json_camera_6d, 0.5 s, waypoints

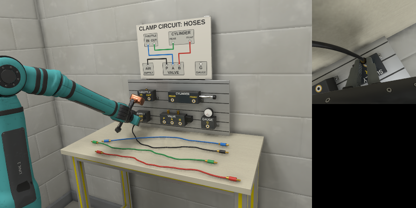R -109 102 1382, 31 27 91, -87 -32 39, 13. Camera 500, -7 -97 -25
{"arm": {"position": [-0.109, 0.102, 1.382], "rotation": [-0.396, 0.908, -0.141, -0.866, -0.318, 0.385], "gripper": 0.013}}

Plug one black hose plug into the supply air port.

{"arm": {"position": [-0.104, 0.096, 1.391], "rotation": [-0.399, 0.906, -0.138, -0.862, -0.320, 0.392], "gripper": 0.000}}
